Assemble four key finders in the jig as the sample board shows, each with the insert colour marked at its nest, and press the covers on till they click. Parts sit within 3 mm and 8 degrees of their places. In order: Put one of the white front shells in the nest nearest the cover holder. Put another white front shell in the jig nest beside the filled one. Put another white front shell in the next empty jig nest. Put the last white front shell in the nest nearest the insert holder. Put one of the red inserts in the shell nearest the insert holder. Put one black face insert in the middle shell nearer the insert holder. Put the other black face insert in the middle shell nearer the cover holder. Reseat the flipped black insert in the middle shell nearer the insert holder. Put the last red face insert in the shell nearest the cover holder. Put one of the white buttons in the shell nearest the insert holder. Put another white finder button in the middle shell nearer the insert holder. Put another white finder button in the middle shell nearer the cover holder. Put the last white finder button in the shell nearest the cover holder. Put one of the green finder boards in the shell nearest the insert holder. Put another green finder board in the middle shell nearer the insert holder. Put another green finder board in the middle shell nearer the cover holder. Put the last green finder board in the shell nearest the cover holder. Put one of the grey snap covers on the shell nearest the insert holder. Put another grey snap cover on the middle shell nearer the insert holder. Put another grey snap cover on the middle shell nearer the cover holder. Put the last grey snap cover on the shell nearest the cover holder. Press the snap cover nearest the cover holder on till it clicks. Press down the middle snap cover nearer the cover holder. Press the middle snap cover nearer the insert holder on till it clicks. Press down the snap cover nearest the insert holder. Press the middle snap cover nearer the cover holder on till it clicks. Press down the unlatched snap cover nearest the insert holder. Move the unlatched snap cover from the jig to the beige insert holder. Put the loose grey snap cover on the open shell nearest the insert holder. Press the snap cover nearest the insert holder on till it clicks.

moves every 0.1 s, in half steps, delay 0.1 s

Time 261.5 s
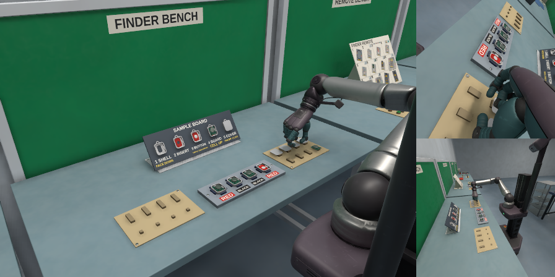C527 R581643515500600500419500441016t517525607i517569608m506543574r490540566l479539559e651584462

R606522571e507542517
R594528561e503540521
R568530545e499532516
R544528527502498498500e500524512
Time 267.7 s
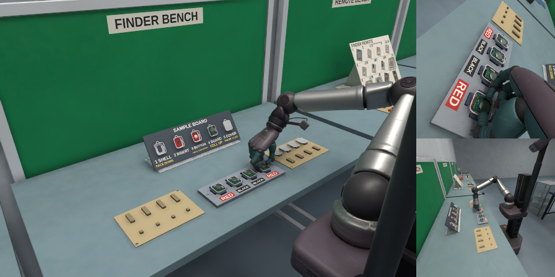C527 R544652491500600500417500444013t517527607i518566608m506544572r490542563l478539557e640579468

Rm500500502r499500502
Ri499501500
Rr500499501
hold
Rr500499501
Ri500500499
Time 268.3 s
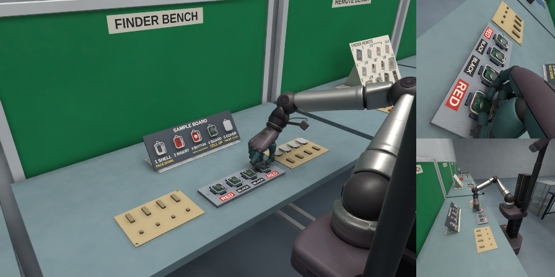C527 R544652491500600500417500444013t517527607i517567608m506544574r490541565l478539559e640579469

hold
hold
R502486500
R507474507t499494500i499506501r500500501
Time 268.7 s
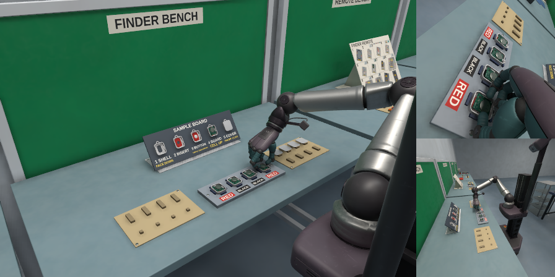C527 R544652491500600500417500444013t517527607i517567607m506544574r490540565l478539559e640579469

R521466534t498490500i499510500
R539468563500498500500i499509500
R556478594t500495500
R568488610500496500500e505536521
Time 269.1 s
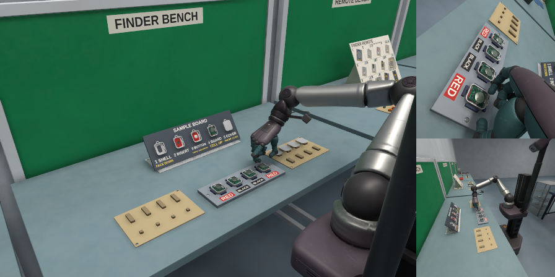C527 R548647496500600500418500443027t515518607i516576607m506544574r490540566l478539559e641578468

R569502614
R564514605500496500500
R548524580500496498500
R534528552
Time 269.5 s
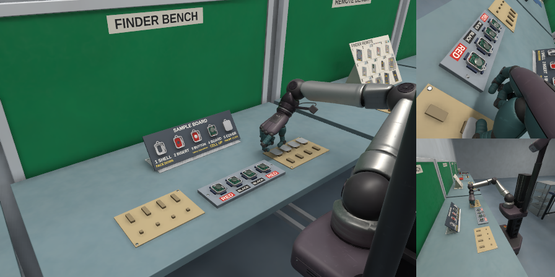C527 R558648514499600500419499442028t516517607i516577607m506544574r490540566l478539559e641584471

R518520527
hold
hold
R500500498
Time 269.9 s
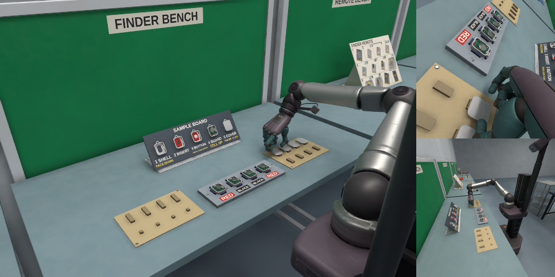C527 R562651519500600499419500441028t516517607i516577607m506544574r490540566l478539559e640588474

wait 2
R500508498502498500500t500502499i500499500
R500518500502496500500t500505499i500497499m500500499r500500498l501500499
R500524500t500502500i500499500m500500501r501500500l501500500
R498520498t500503500i500497500m500500499r500500499l501500499
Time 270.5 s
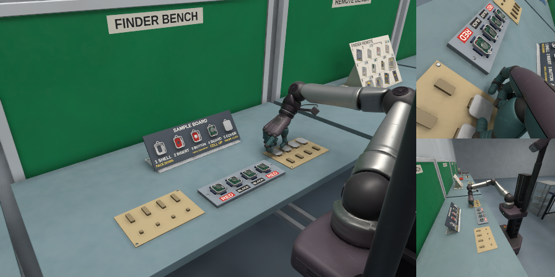C527 R562652519500600500420500440025t516520606i516575607m506544574r490540565l479539559e640588474

R500512498t500499500i500500501m500500501r500500501l500500501
Rt500501500i500498500m500500499r499500500l500500501
R500502498t500499500i500501500m500500501r500500501
Rt501503500i501495500
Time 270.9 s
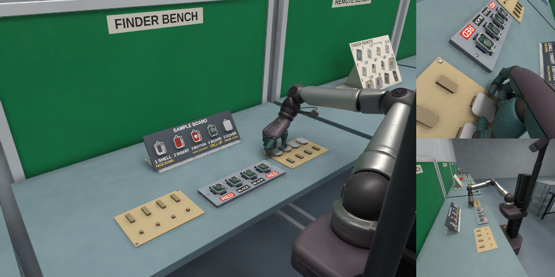C527 R562655519500600500420500439023t516520606i516574607m506544574r490540566l479539559e640589475

Rt501503500
hold
Rt500504500i500495500
Rt500500499i500499500
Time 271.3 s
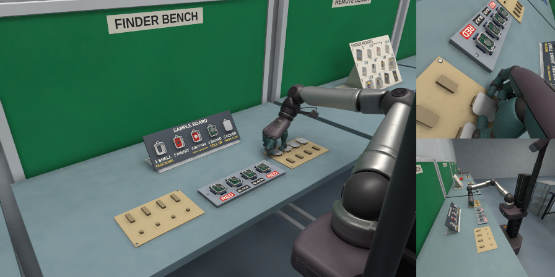C527 R562655519500600500420500439020t517522606i517570608m506544574r490540566l479539560e640589475

Rt500502499i500497499m500500498r500500498l500500498
R500498498t500502499m500500497r500500497
R498484498t501504500i501496499m500500497l501500497
R495470491m500500497r500500497
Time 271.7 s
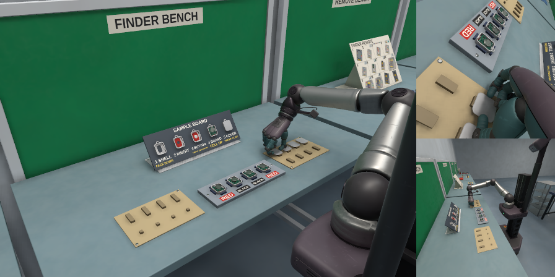C527 R561655519500600500420500439017t517524606i517568607m506544572r490540564l479539558e640589475

R474454472m500500497r500500497l501501498
R452446446500502500500i500496499m500500497r500500497l500500498e496468485
R426450419m500500497r500500497l500500498
R410460403500504500500m500500497r500500497l500500498
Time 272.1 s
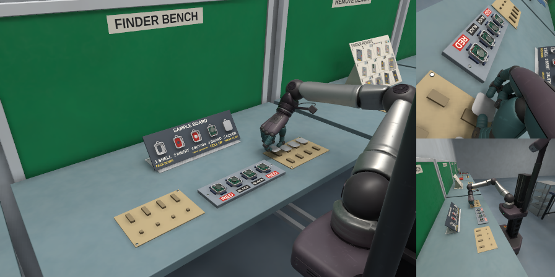C527 R557648515500600500420500440017t517524607i517568608m506544569r490540561l479540555e639586474

R400470391
R396478387m500500497r500501498l500501498
R394486386500502502500t500504498i501495498m500501498
R395490384500502502500
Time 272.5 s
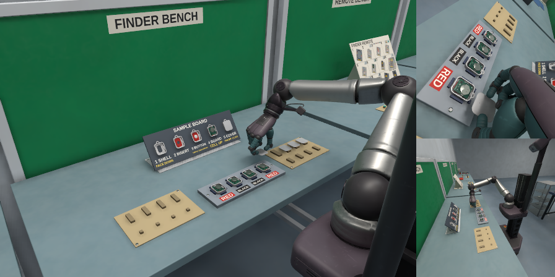C527 R542643499501600501419501441017t517524607i517568608m506544565r490541558l479540553e636579472

R394494386500504502500r499502499l500501500e448468506
R395498384
R394502386
R396508387500502502500
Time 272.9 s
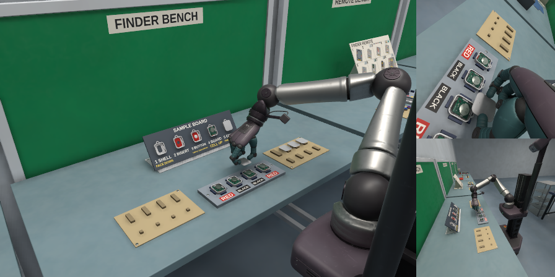C527 R525643481500600500418501442017t517524607i517568608m506545564r490542557l478541552e628573472

R402512391500504502500
R412518401
R431522422
R454524446
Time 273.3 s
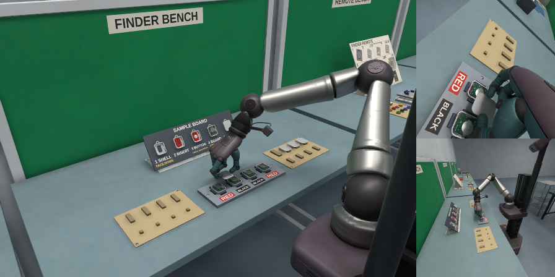C527 R509645465500600500417500444017t517524607i517568608m506545564r490543557l478541552e615568474

R474520470
hold
R497504495500502500500
R500500498
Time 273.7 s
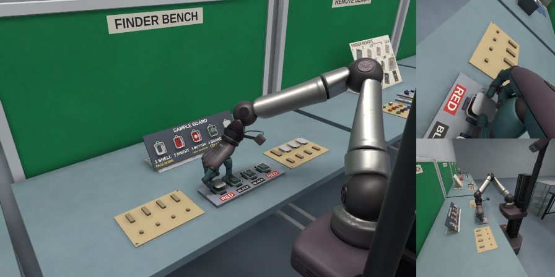C527 R505648460500600500417500444017t517524607i517568608m506545564r490543557l478541552e609567475

hold
hold
R502508500
R502518500
R502524500
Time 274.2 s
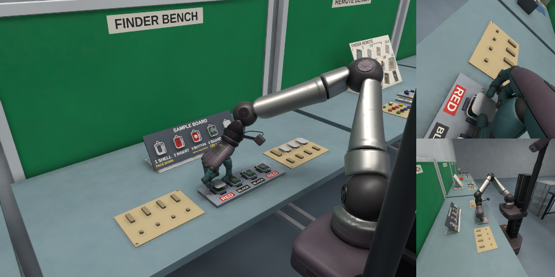C527 R504648460500600500417500445017t517524607i517568608m506545564r490543557l478541552e608566474

R502520498
R502514498t500502499i500498499m500499502r500500502l501499501
Rt499497500i499503500m500499506r500500504l500500503
Rt499495500i499507500m500498508r500499504l500499504
